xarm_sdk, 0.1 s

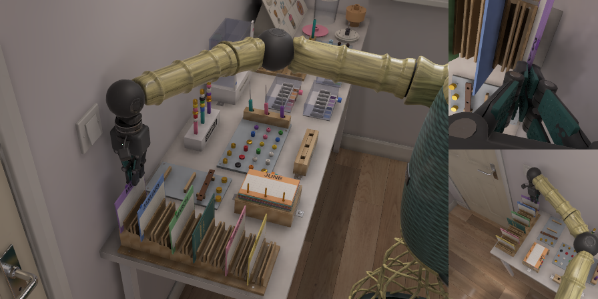R 868 140 184, 0 0 -100, 100 -10 0, 2. Base. Camera 425 1062 1091, 17 -75 -64, -97 -23 1
arm.set_servo_cartesian([867.9, 140.4, 183.8, -179.8, 0.0, 84.4])
arm.set_gripper_position(16)
base.move(0.0, 0.0, 0.0)

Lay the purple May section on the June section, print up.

arm.set_servo_cartesian([868.1, 140.2, 191.5, -180.1, -0.1, 84.4])
arm.set_gripper_position(0)
